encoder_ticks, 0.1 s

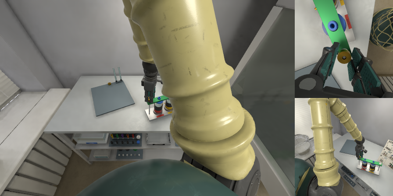R joints 150 -6 -27 134 43 -27 83, 502 -384 191, 1 1 -100, -58 82 0, 31. Torso joints 705. Head -39 45. Camera 114 -51 706, 55 -44 -71, -63 -78 0
3757,1985,1739,3572,2541,1738,2994,31,705,1606,2564

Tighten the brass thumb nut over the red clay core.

3749,1969,1729,3569,2560,1725,3034,41,706,1608,2564
